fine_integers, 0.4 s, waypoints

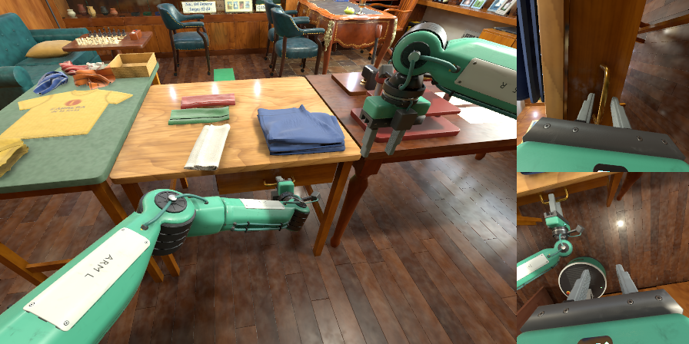R 528 -342 987, -1 0 -100, -1 -100 0, 49. L 740 -175 689, 94 0 -33, -33 1 -94, 31. Base. Head -8 42. Camera 138 -15 1312, 73 -10 -67, -14 -99 0
52756,-34225,98745,31402,-91,-150,4938,74007,-17536,68889,-14408,14558,-10212,3127,0,0,0,-1404,7340

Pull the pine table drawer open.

52754,-34225,98746,31405,-92,-151,4938,74619,-17517,68581,-14409,14572,-10203,3127,2,2,0,-1401,7335
